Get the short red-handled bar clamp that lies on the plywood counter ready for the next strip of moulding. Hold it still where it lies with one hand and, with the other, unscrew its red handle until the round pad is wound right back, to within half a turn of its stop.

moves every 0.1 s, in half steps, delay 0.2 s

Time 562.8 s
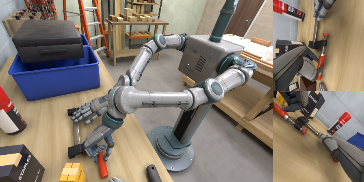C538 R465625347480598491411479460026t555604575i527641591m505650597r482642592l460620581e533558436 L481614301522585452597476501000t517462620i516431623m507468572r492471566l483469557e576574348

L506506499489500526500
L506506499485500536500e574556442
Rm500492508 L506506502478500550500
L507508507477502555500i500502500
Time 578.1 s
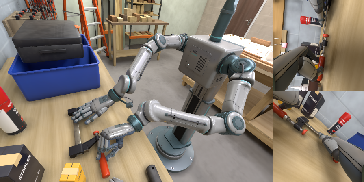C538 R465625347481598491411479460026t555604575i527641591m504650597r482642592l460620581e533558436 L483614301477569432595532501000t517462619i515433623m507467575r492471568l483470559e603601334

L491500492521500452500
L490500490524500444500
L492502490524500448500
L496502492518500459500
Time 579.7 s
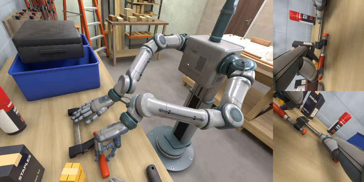C538 R465625347480598491411479460026t555604575i527641591m504650597r482642592l460620581e533558436 L483614301490577437599515503003t517465620i515428623m507467574r492471567l483469559e598593333

Rm500493508 Lt505468481i507539484r500501496l501500496
Li507539483m500501496r500501496l501500496
Rm500494507 L496504499504500488500t504467481i506540483m500501496r500501496l501500496
Rm500493508 L493500495513500470500m500501496r500501496l501500496
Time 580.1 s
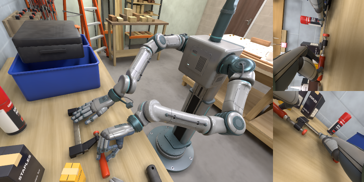C538 R465625347480598491411479460026t555604575i527641591m504650597r482642592l460620581e533558436 L483614300477570432595532501000t517463620i516432623m507466580r492470572l483469564e603600334

Rm500492508 L490500493519500455500m500501496r500501496l501500496
Rm500491509 L488500492522500447500m500501496r500500496
L490500490525500447500t503470482m500501496r500500496
Rm500493507 L493504493521500456500t503471483i507539484m500500496
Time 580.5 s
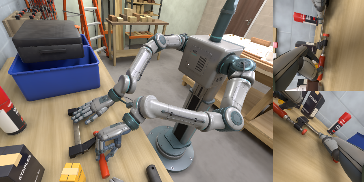C538 R465625347480598491411479460026t555604575i527641591m504650597r482642592l460620581e533558436 L483614301492578438599513503000t517461620i515432623m507467575r492472568l483469559e596593334

L496506495515500464500t503473484i507538484r500500497
L500510493511500474500t501485493i504520494m500500499r500500499
Rm499494507 L502512494t500501500i500499500m500500502r500500501
L501518491500498500500t499506502i499490502r500500501
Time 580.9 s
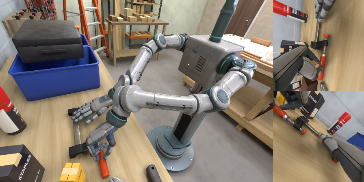C538 R465625347480598491411479460026t555604575i527641591m505649597r482642592l460620581e533559436 L482613301518585450598480502000t517458618i515435622m507467571r492472565l484469557e579576345

L503520492495498514500t500507502i499489502
Rm498493507 L505518496491500523500e564554435
L507514497484500533500t501502501i500499500e575560437
L504512501478500546500i500504499
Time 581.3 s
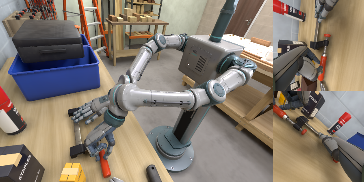C538 R465625347481598491411479460027t555604575i527641591m505650597r482642592l460620581e533558436 L482613301519585451598479502000t516461619i515431623m507467572r492472566l484469557e579576345

L505512503476502556500t501500500i500505499
Rm498493507 L507516505477502555500
L503514502482502544500t500503502i500498501m499496514r499497512l499499514e554576503
Rm498493508 L499510502490502525500t500497500i501504500m499497513r499497510l499499512e527556514
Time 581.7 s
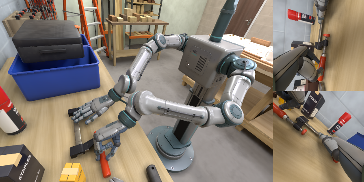C538 R465625347481598491411479460026t555604575i527641591m505649597r482642592l460620581e533558436 L483613301493578438599512503000t515464620i515433622m507467572r492472566l484469557e596590333

Rm499492508 Lm500498508r499498506l499499509
Lt500492498i501509499r500500499l500499501
Rm499493507 Lt500490497i501509498m500501498r500501497
Rm499494507 Lt500489497i501511498m500501497r500501496l501500499
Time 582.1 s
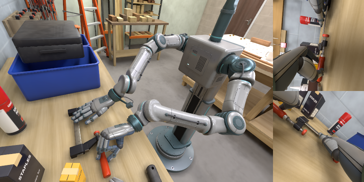C538 R465625347481598491411479460026t555604575i527641591m504649597r482642592l460620581e533558436 L483615301478570432595531501004t516467621i515432623m506465584r491469577l482468568e603600333

Lt501487496i502512498l501500499
L495502497502500494500t501486496i502513498m500501498r500500497l501500499
L495500494509500477500t501485495i502514497m500501498r500500497
L491498492518500459500i502516497r500500497l500500499
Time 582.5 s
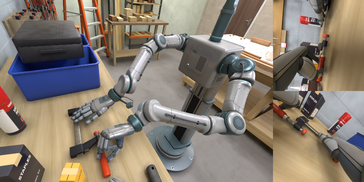C538 R465625347481598491411479460026t555604575i527641591m504650597r482642592l460620581e533558436 L483615301477570432595532501002t515466621i515432623m506466582r491470574l483468566e603600334

L490498490522498450500t501485494i503518496m500500498r500501497
L490500490523498445500t501484493i503520495m500500498r500501496l501500499
Rm498493508 L491500492520500453500t501482493i504522495m500500498l501500499
L495504494517500465500m500501498r500500497l501500499
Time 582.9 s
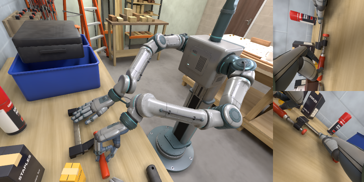C538 R465625347481598491411479460026t555604575i527641591m505650597r482642592l460620581e533558436 L482614300498580441600506503000t516464621i515432623m507466580r492470572l482469564e593590335

L497506493514500473500t500489496i502515497r500500498
Rm498494507 L501506496507500483500t500498499i500505499m500500501r500500501l500500501
L501508496501500496500t500503500i500499500
Rm498495506 L502508497495500511500t500505500i500499500
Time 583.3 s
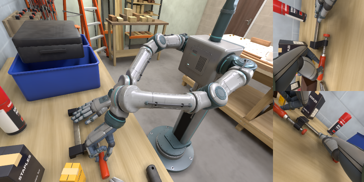C538 R465625347480598491411479460027t555604575i527641591m504650597r482642592l460620581e534558436 L482613301521585452597477501000t517461620i515432623m507467577r492471570l483469562e577574347

Rm498494507 L504508498490500522500
Rm498493507 L507510500487500530500
L508510503480500542500
Rm499494507 L507510505477500555500
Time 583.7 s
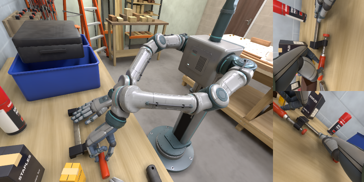C538 R465625347480598491411479460027t555604575i527641591m504650597r482642592l460620581e533558436 L482613300516585449598483502002t516465620i515430623m507466579r492471572l482469563e581578342

Rm499493507 L508508506476502556500
L505506506479502548500t499501502m500497508r499498506l500499508e563570493
Rm500494506 L501506506487502530500t500492498i502515497m500498506r500499505l500499506e535552505
Rm500493508 Lt502477490i505531491m500500501r500499500l500500502
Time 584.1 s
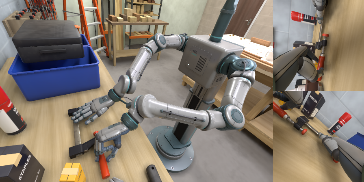C538 R465625347481598491411479460027t555604575i527641591m504650597r482642592l460620581e533558436 L483614300487576436598519503003t516466620i515429623m507466579r492471572l482469563e599594333

Rm500492509 Lt504470483i507538486m500502496r500501496l501501496
L500502500500500500500t504467481i507539484
L497500498507500483500t504466479i508540482m500501496r500501496l502500496
L493498495515500464500t503467480m500501496r500501496l502500496
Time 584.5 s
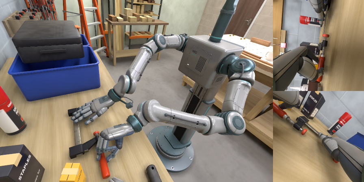C538 R465625347481598491411479460027t555604575i527641591m504650597r482642592l460620581e533558436 L483615300478570432595531501000t517465621i515434623m507465582r492469575l482469566e603600333

L490498493521500452500t502468481i507539483m500501496r500501496l501500496
Rm499493508 L491500492524498444500t502470483i507537484m500501496r500501496l500500496
L493500493522498450500t502472484i507536485m500501496r500501496
L495502494517500461500t501473485i506535486m500501496r500501496l500500498
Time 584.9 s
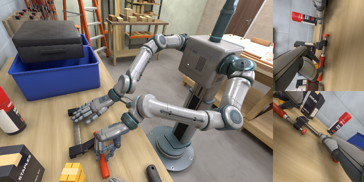C538 R465625347481598491411479460026t555604575i527641591m505650597r482642592l460620581e533559436 L482614300494579439600509503000t518463620i515434623m507467578r492471571l484469561e594591335

Rm499493508 L497502493514500469500t500478489i505530490
Rm499493507 L499502494508500481500t500490496i502513497m500500499r500500499
L501502496503500492500t500501500i499499500m500499502r500499502l500500501
L502502494497500508500t500503500i499498500
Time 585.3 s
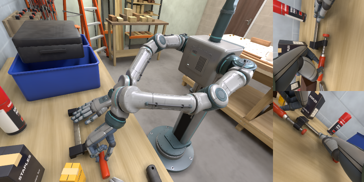C538 R465625347480598491411479460027t555604575i527641591m505650597r482642592l460620581e534558436 L482614301520585451597478502000t518463620i516433623m507468573r492472567l483469558e577575346

L504504498491500520500i500498500
L507506500487500525500i500499500m500500501
Rm499492508 L506506502484500537500
L504506505478500550500
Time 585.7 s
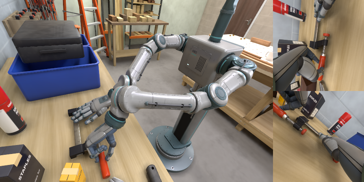C538 R465625347480598491411479460026t555604575i527641591m505650597r482642592l460620581e533558436 L482614300517585450598482502002t518465620i515430623m507467575r492471569l483469558e581578343

Rm499492509 L507508507477502555500
Rm499493508 L505510506479502551500i500501500e570570487
L502506504485502536500t497505502i500501500m499497511r499498509l499498512e541556504
Lt498490497i502516497m499498509r499498507l499499510
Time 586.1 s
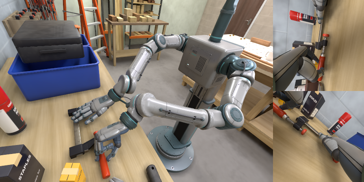C538 R465625347481598491411479460026t555604575i527641591m504649597r482642592l460620581e533558436 L483614301489577437599516503003t518466620i515430623m507467576r492471569l483469559e598593333

L498504499498500503500t501475489i505532490m500499503r500499502l500499505
Lt504465480i507541482m500502496r500501496l501500496
L498504499l502500496
Li506540482m500501496r500501496l501500496
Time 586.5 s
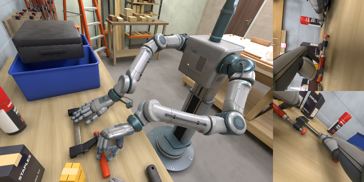C538 R465625347481598491411479460026t555604575i527641591m505650597r482642592l460620581e533558436 L483614301477570432595532501000t516465620i516433623m506465584r491469576l482468567e603600333

Lm500501496r500501496l501500496
Lt504468481m500501496r500501496
Lt504469482m500501496r500501496l500500496
Li508539483m500501496r500501496
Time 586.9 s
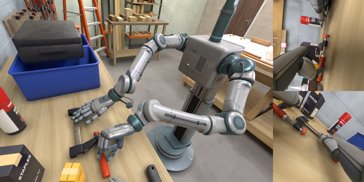C538 R465625347481598491411479460026t555604575i527641591m504650597r482642592l460620581e533558436 L483614301477570432595532501000t517463620i515434622m506467578r492471571l483469561e603600333

hold
L497504498505500489500t503470483i507537484m500500497r500500497
L495502494512500472500
L491500492519500455500t503471484i507536485m500500497r500499497
L490500490523498445500t503472485m500500498
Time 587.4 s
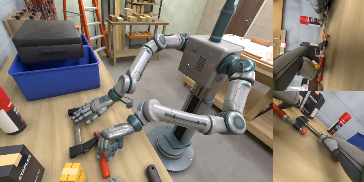C538 R465625347481598492411479460026t555604575i527641591m504650597r482642592l460620581e533558436 L483614301479571433596529502000t517463620i515434623m507468573r492472566l483469557e602599333

L492500490523498445500
L496502492520500458500i507535486
L496504492516500467500t502473486
Rm498492509 L500502493511500474500t501485493i503520494r500500499
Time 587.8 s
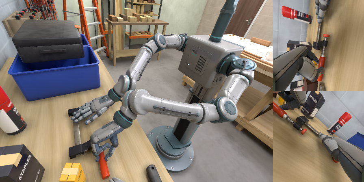C538 R465625347481598491411479460027t555604575i527641591m505650597r482642592l460620581e534558436 L482614301508583445600493503000t517463620i515434623m507468570r492471565l483468557e587584338

Lt500499500i500502500r500500499
L502502494499498502500t500502500i500498500r499500500
L503504495494498515500t500503500i500498500r499500500
Rm498493507 L505506496489500524500r500500499
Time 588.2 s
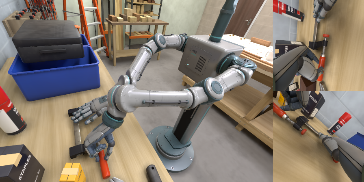C538 R465625347480598491411479460026t555604575i527641591m505650597r482642592l460620581e534558436 L482614301523585452597475501000t517463620i515432623m507468570r492471564l483469557e575573348

L506506502486502531500r501500500
L505506506481502545500i500501500
L505508506477500555500
Rm499493508 L505508506478502553500t498505502i500499500m499496517r499497513l499499514
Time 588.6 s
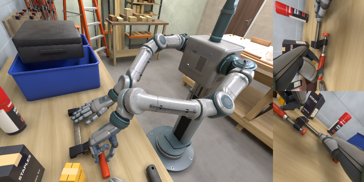C538 R465625347480598491411479460026t555604575i527641591m504650597r482642592l460620581e533558436 L482614300509584446600491503002t517466620i515430623m507468570r492471565l483469557e587583338

L503506507482502544500t499498500i501507499m500496515r499498512l499499513e553566500
L501504503489500524500t500483494i503521495m500497509r499499506l500499508
Rm500493508 Lt504469485i506535488m500500497r500501496l501500498
Lt504467481i507540483r500501496
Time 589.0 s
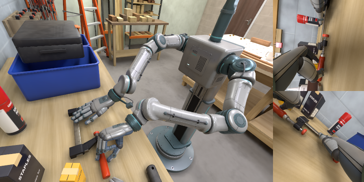C538 R465625347481598492411479460027t555604575i527641591m504650597r482642592l460620581e533558436 L483614301479572433596529501005t516468621i515430623m506466582r492470575l482469567e602598333

L497502498502500497500t503470484i506535486m500502496r500501496l502500496
Rm499494507 L496502495509500480500t503467481i507538483m500501496r500501496l501500496
L493500493517500461500t503467481m500501496r500501496
Rm499494506 L490500490522500447500t503468481m500501496r500501496l501500496
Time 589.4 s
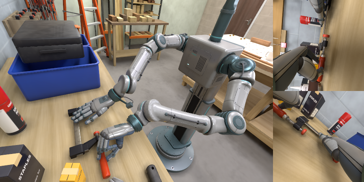C538 R465625347480598491411479460027t555604575i527641591m505650597r482642592l460620581e533558436 L483614301478570432595531501000t517464620i515434622m506466580r492471573l483469564e603599333

Rm499493507 L490500490524500444500m500501496r500501496l501500496
Rm499494507 L494502491521500452500m500501496r500501496
Rm499492508 L497502493516500463500i507539482m500501496r500500496
L499504494513500470500t501476487i505531489r500500498
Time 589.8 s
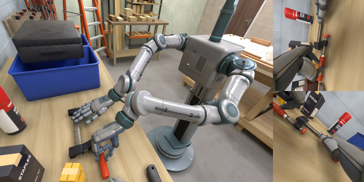C538 R465625347481598492411479460027t555604575i527641591m505650596r482642592l460620581e534558436 L482614300505583444600496503000t517463620i515434622m507467575r492472568l484469559e588585337

Rm498493508 L501502496507498483500t500491497i501511498m500500501r500500501
Rm498493508 L501502496503498492500t500501500i500499500m500499503l500500501
Rm498492508 L502502494t500503500i500499500
Lt500502500
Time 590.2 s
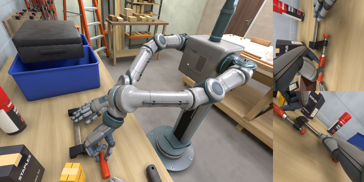C538 R465625347481598491411479460026t555604575i527641591m505650597r482642592l460620581e534558436 L482614301523585452597475502000t518463620i516433623m507468572r492472566l484469557e575573348

Li500501500
Rm499492508
Rm499491509
Li500502499
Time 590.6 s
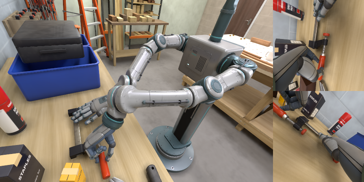C538 R465625347480598491411479460026t555604575i527641591m504649597r482642592l460620581e533558436 L482614300524585453597474502002t518465620i515430623m507467574r492472567l483469558e575572349

Rm499491509 L498502499498500506500
L502504501493502517500i500502499
Rm499491510 L505504503489502524500t498504501i500498500m499497512r499496511l499499513
L507506505484500533500t498497500i500504500m500498510r499497509l499499511
L505506506480500547500t499489496i502513498m500499504r499498502l500500505
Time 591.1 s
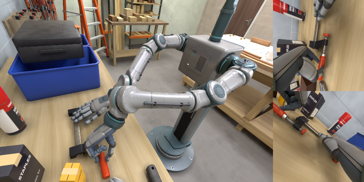C538 R465625347480598491411479460026t555604575i527641591m505649597r482642592l460620581e534558436 L482614300518585450598480502002t518466620i515431622m507467575r492472567l483469558e579577344

Rm499493508 L505508506477502555500t501481492i503521495m500502496r500501496l501501496
L505508506479502551500t502485494i503517496l501501496
L503508507483502542500t503481492i503521494m500501496r500501496l501500496e550566501
L498508503491502523500t505470484i505534487m500501496r500501496l501500497e525548510
